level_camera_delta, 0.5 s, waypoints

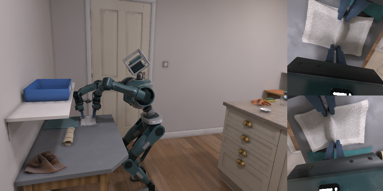R -511 621 1639, 18 98 5, 36 -2 -93, 9. L -424 621 1670, -18 98 -7, -36 0 93, 8. Base. Camera 1426, 1 24 97, 100 -4 0

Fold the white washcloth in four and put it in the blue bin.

R541459516500509500498 L542459509500509500498 B500500500
